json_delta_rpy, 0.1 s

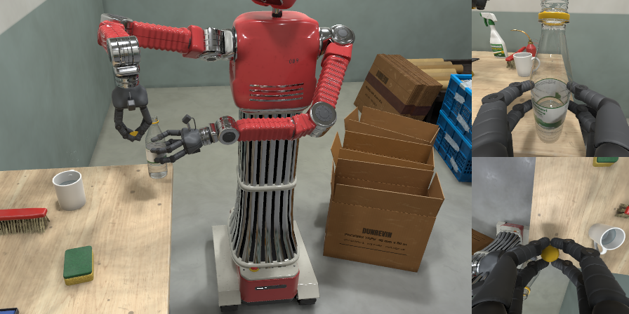R 498 -486 226, 0 0 -100, 20 -98 0, 0, tips 20 -7 145, 18 8 145, -18 8 145, -18 -10 145. L 372 -442 99, 5 -97 -22, -100 -5 0, 50, tips 18 33 146, 18 -33 146, -18 -34 146, -18 34 146. Camera 1549 -323 790, -84 10 -53, 11 99 1

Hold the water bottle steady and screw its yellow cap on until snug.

{"right": {"position": {"x": -20.1, "y": 6.9, "z": 9.9}}, "left": {"grip": 0.28}}
